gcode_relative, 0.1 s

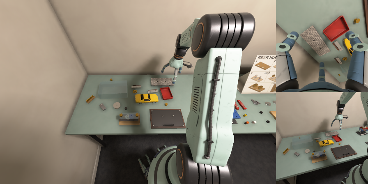R 461 -291 156, 0 1 -100, -6 100 1, 136, tips 0 -76 147, 66 38 147, -66 38 147. Base. Camera 41 179 697, 55 -25 -80, -41 -91 0

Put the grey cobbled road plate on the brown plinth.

G91 G1 X21.8 Y1.9 Z-15.0 A0.1 B0.0 C0.5 S137.1
